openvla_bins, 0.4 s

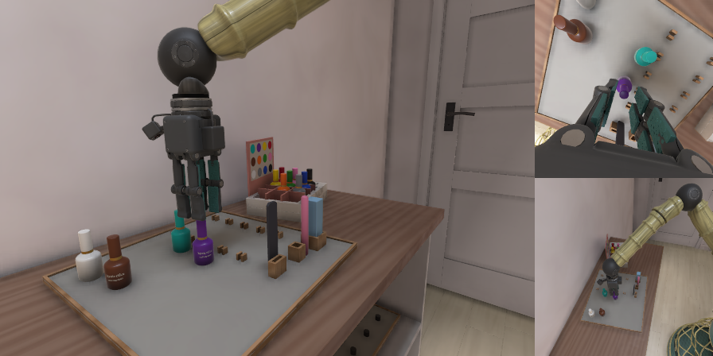R -114 45 486, 3 98 21, 44 -20 87, 31. Camera 256, -3 -98 -21

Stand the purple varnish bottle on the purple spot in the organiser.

128 142 132 128 128 128 71
